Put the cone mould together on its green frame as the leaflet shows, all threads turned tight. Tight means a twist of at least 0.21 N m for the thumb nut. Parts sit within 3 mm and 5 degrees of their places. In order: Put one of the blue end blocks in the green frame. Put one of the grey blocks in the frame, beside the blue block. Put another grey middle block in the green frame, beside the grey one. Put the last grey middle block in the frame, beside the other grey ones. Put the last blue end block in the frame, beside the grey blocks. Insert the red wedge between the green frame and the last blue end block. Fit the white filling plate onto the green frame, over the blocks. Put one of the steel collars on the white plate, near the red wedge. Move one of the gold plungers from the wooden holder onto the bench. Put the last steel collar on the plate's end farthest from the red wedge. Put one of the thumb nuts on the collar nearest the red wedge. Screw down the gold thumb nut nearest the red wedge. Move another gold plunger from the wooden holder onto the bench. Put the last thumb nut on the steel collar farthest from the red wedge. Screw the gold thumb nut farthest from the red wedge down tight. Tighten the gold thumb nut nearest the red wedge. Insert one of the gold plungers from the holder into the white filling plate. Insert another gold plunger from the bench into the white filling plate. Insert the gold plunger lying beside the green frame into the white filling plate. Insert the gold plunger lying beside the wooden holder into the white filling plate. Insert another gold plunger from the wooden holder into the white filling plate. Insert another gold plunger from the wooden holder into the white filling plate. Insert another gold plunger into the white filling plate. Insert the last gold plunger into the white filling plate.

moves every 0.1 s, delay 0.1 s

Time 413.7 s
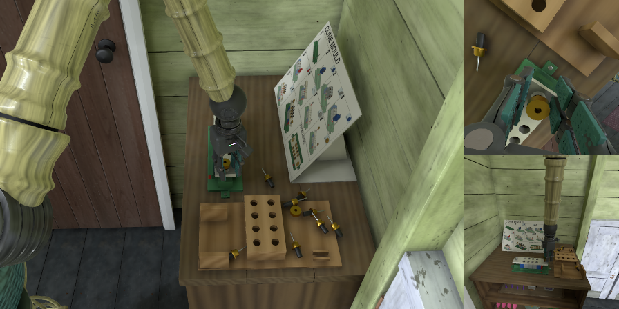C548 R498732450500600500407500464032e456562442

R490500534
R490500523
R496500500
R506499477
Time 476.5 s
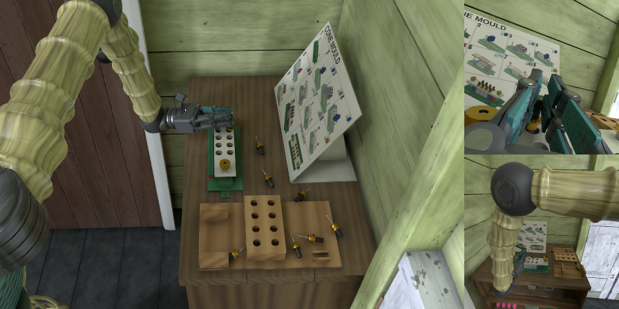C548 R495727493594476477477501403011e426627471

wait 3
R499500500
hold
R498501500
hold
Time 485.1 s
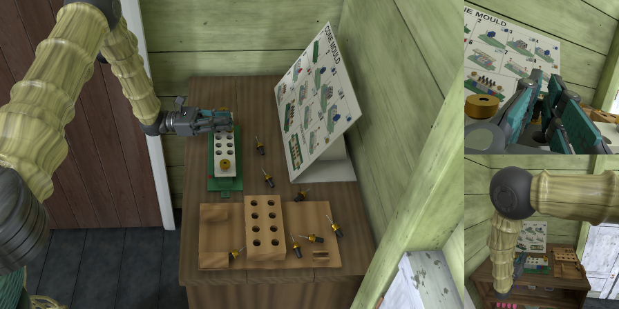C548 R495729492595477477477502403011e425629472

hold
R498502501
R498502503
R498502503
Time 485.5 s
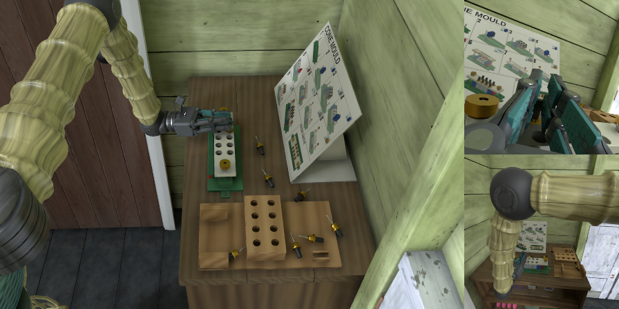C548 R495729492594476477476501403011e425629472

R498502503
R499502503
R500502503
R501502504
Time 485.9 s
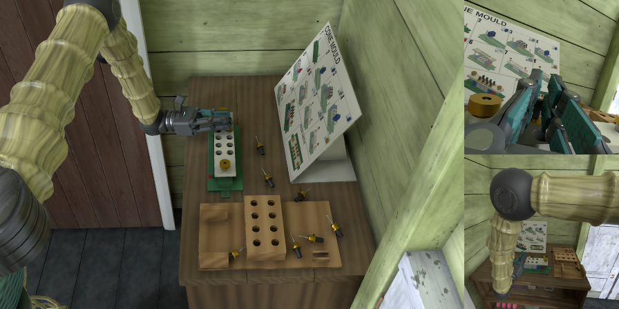C548 R494730493594477476476501403011e425630472

R501502505
hold
R501502504501500501500
R501502502501501501500
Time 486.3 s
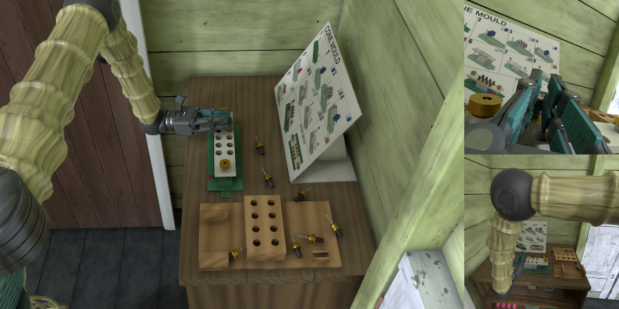C548 R494730493594477476475500403011e425630472

R500502499501502500500
R500502498501503500500
R500502496
R499502496
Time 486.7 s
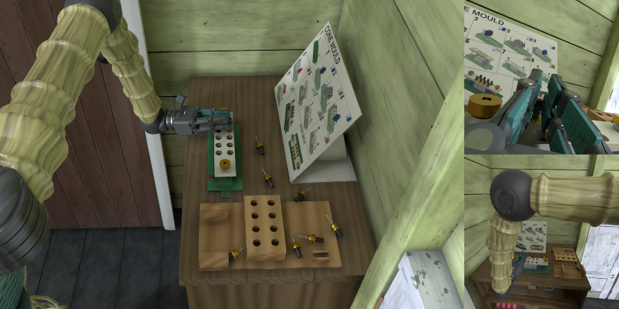C548 R494730493593477473472501404011e425630472

hold
hold
R500502499500500501500
R500502499500499501500
R501502498
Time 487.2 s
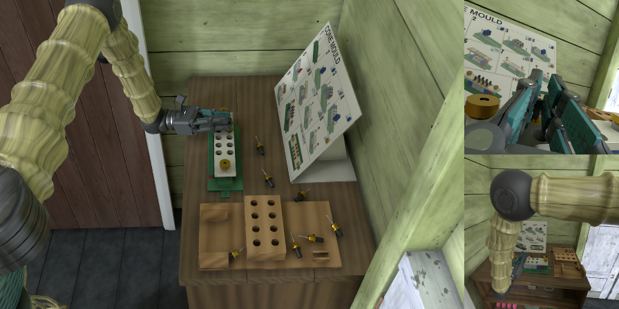C548 R494730492593477473472501404011e425630472

hold
R502502497
R503502497
R504502497
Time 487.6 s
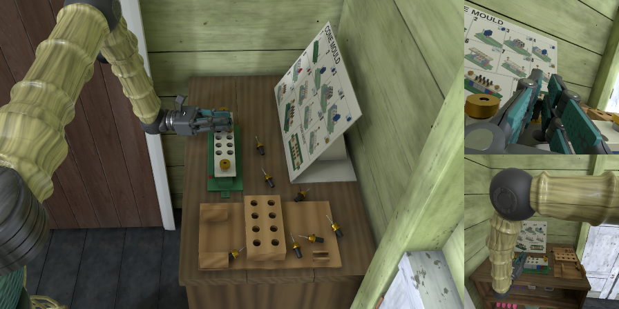C548 R494729492594477474474501404011e425630472

R504502496
R504502495
R503502494
hold
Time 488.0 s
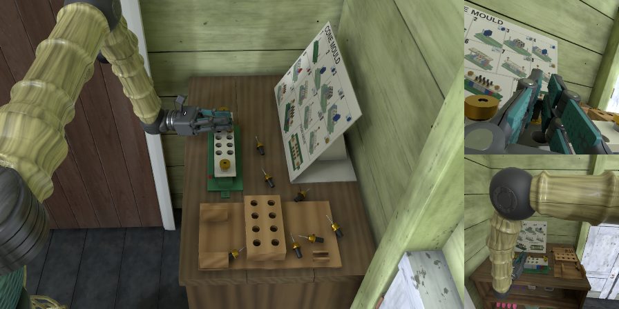C548 R495729492594477474474502403011e425629472

R501502497499500500500
R501501499499499500500
R500500501499498501500
R500499502499497501500
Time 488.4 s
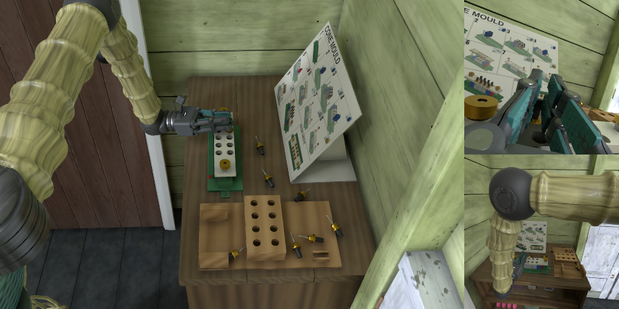C548 R495729492594477475475502403011e425629472

R500499502500497500500
R500501501
R500502501
R500502501
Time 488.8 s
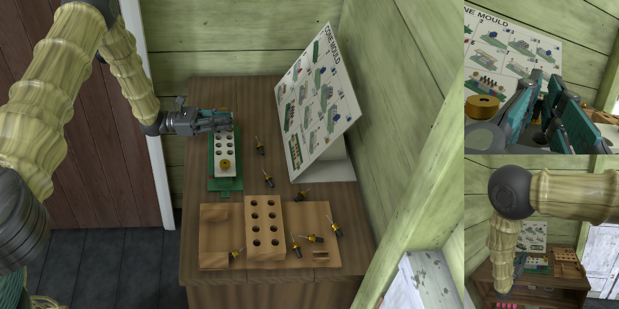C548 R495729492595477479478501402011e424629472

R499503501
hold
R499502500
R500502500
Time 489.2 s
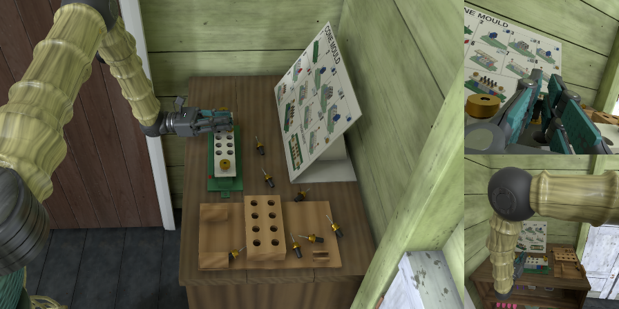C548 R495730493595476479478501402011e423630472

hold
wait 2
R499503499
R495503498
R494502499500501501500
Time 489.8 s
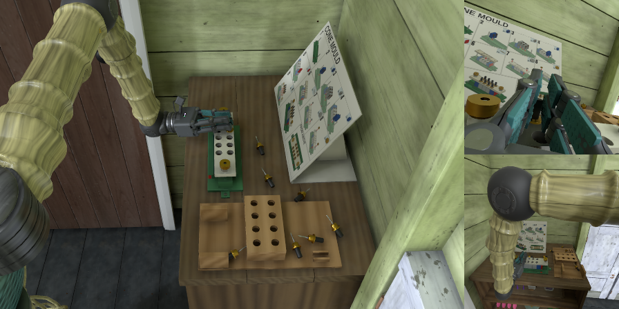C548 R495729492595476479479502402011e423629472

R495502499
R496502500
R495502501
R494503502
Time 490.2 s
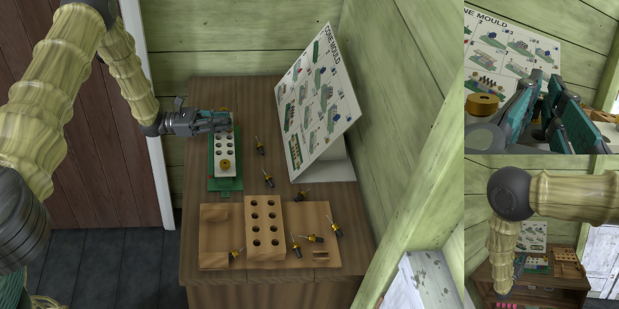C548 R494730492595476478478502403011e423629472

R494503502
R494503502
R495502504
R496503504
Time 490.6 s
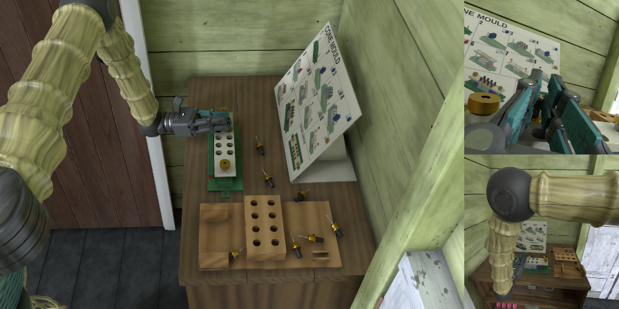C548 R493730492594476478477501403012e422630472

R497503504
R498503504
R499502505
hold
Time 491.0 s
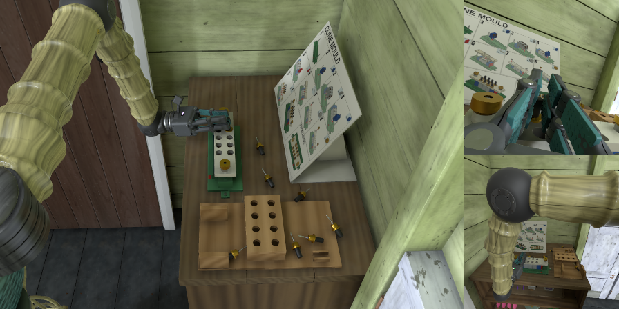C548 R493730493594476478477501403012e422630472

R500503505
R501502504502500501500
R501502502502501501500
R500502500502502500500
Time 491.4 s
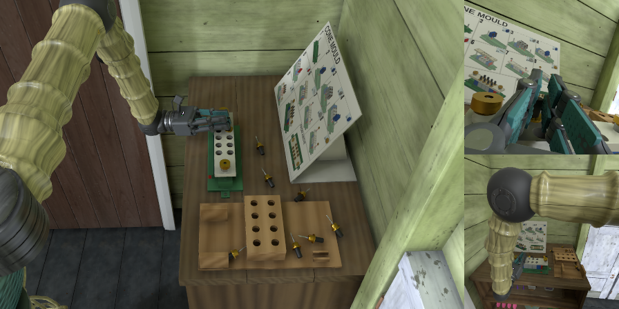C548 R493730493594477477476500403012e423630472

R499502498501503500500
R499502497501503500500
R499502497
R499502499500501501500
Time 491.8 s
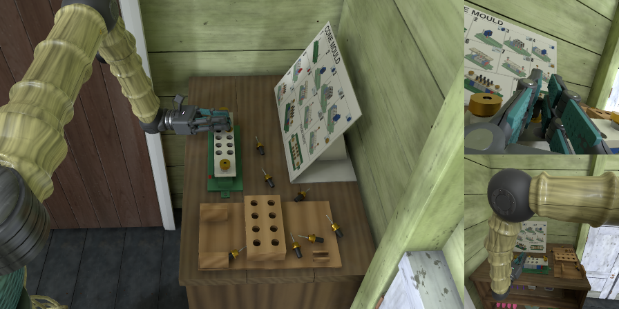C548 R493730493593477473472502404011e424630472

hold
R499502500500500501500
R499502500500499501500
hold
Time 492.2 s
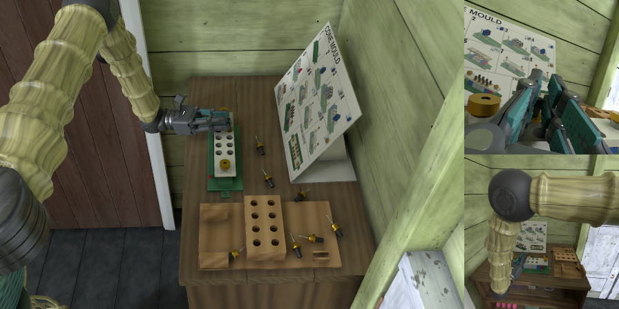C548 R493730493593477472472502404011e424630472

R499502500500499500500
R499503500500499500500
hold
R500502501500499501500
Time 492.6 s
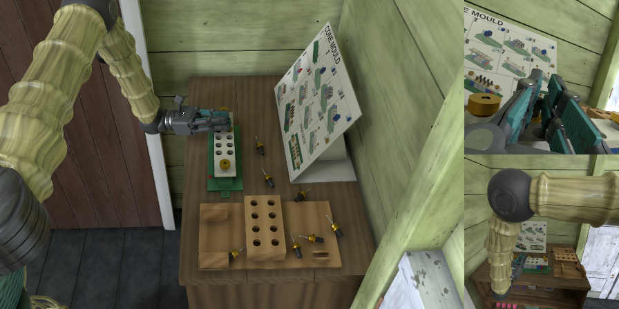C548 R493730493594477474473502404011e423630472

R501502501
R501502500
R501502500
R502502501
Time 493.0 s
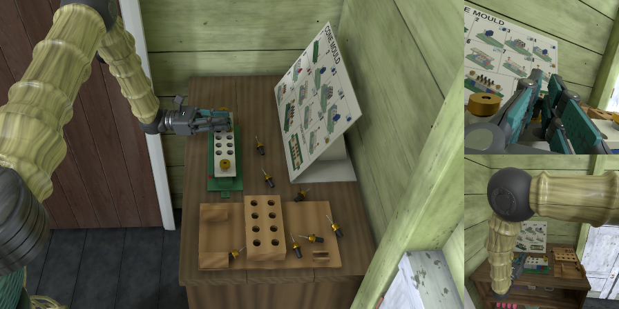C548 R494730493594477474474502403011e423630472

R503502500
hold
R499502499
hold
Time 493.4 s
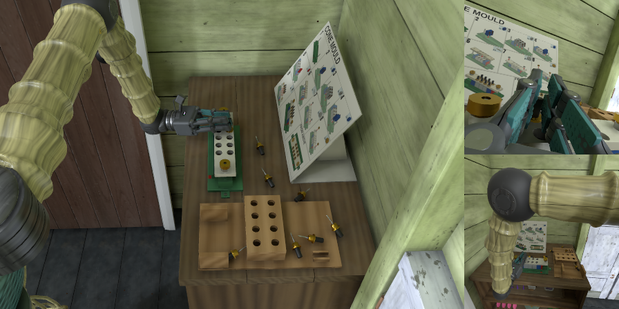C548 R494730493594477475474502403012e423630472

hold
R499503500
hold
R499502500500499501500
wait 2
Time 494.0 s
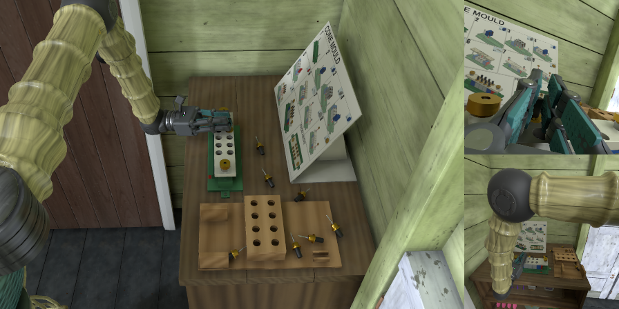C548 R494730493594477475475502403011e423630472

R499503500500499500500
R500502499
R501502499
R501502499
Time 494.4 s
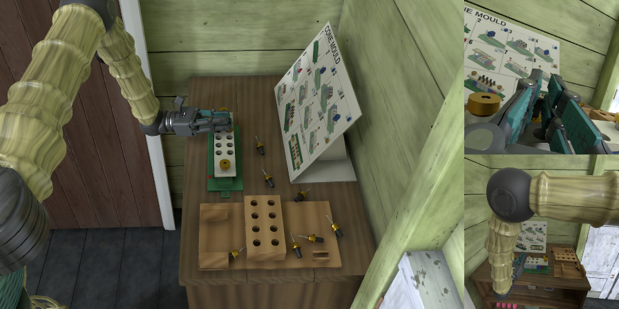C548 R494730493594477476476502403011e423630472

R501502498
R502502497
R502502497
hold
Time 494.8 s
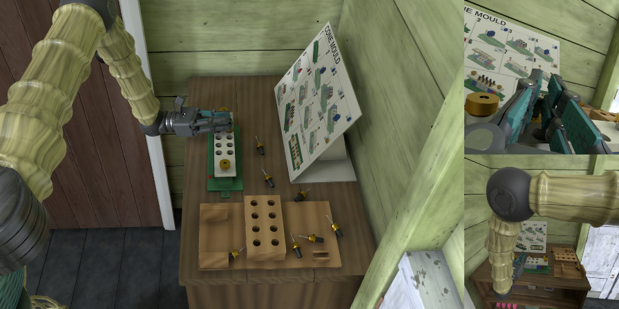C548 R495730492594477477476502403011e423630472

R501502496
R502502494
hold
R501503494
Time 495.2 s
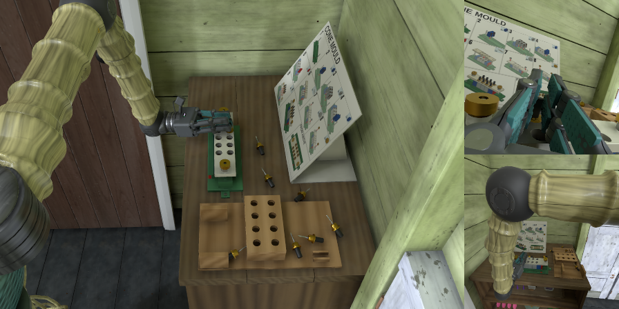C548 R495730492595477477477503403012e422629472

R500503496499500501500
R500502498498498501500
R500502501498496501500
R500503502499496501500
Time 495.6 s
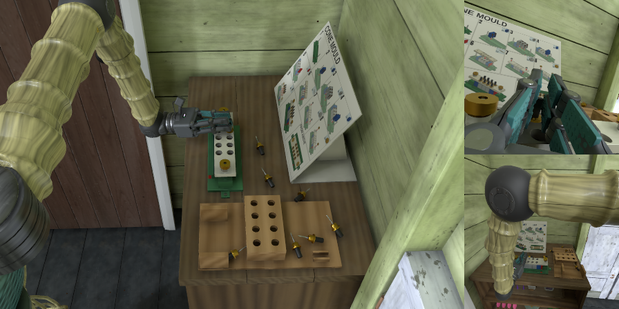C548 R495730492595477479479502402011e422629472

R500502503500497501500
R500502503
hold
R499502501501500500500
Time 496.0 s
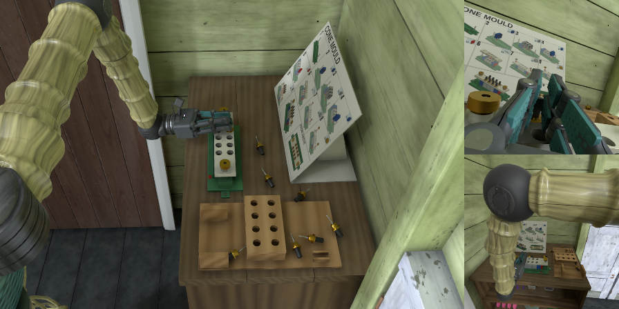C548 R495730492596477483483501401011e420629472

hold
R499502500
R499502501
R500502501501501501500
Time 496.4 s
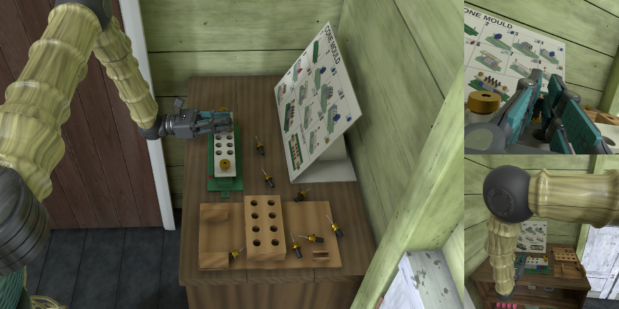C548 R495730492596476483483501401011e420630472

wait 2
R500503500
R499502500
hold
R498502499
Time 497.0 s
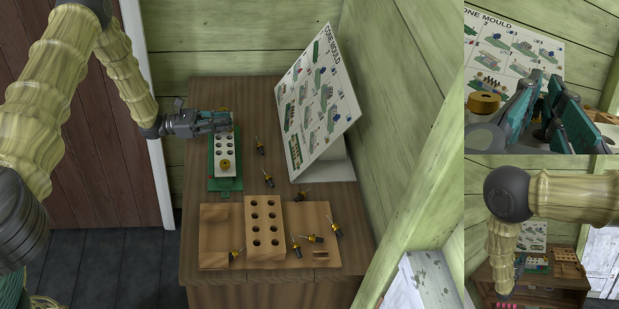C548 R495730492596476482482502402011e420630472

R497502498
hold
R497502499
R497503499
R496502499
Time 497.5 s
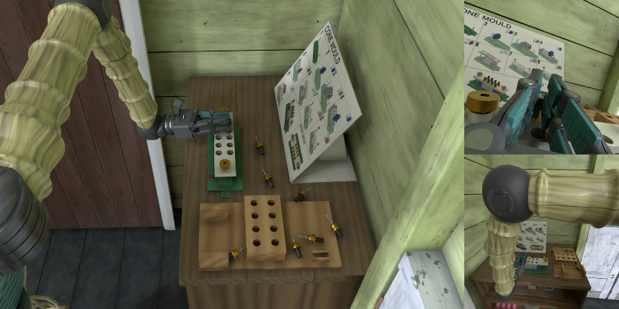C548 R494730492596476482482502402011e420630472

hold
R495503500
R494503500
R493502500
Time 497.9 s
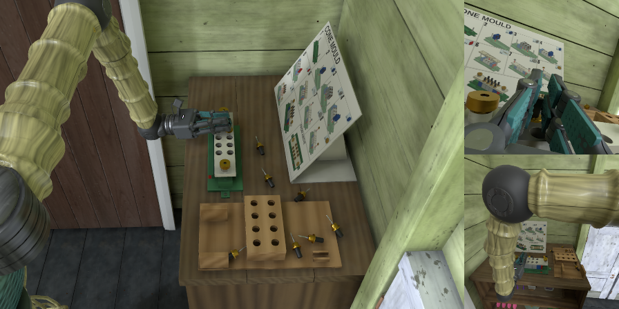C548 R494730492595476482482502402011e420630472

R493503501
R493503501
R494503502
R494503502
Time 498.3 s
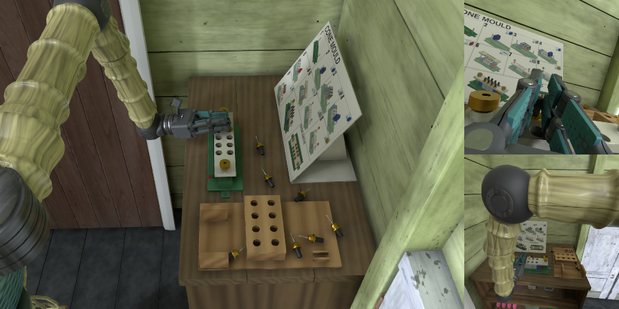C548 R493730492595476482482502402012e419630472

R494503502500500502500
hold
hold
R500500500500500500500
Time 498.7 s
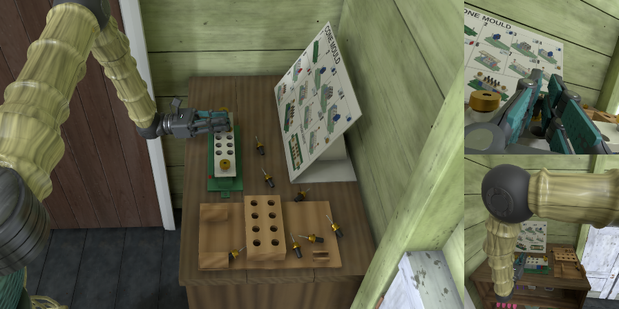C548 R493730492595476482482502402012e419629472

hold
R499500501
hold
R500500500500500500500
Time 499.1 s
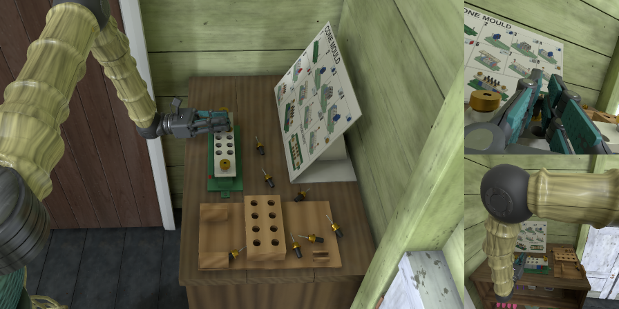C548 R493730492595476482481501402012e419629472

hold
hold
hold
R500500500500500500518
hold
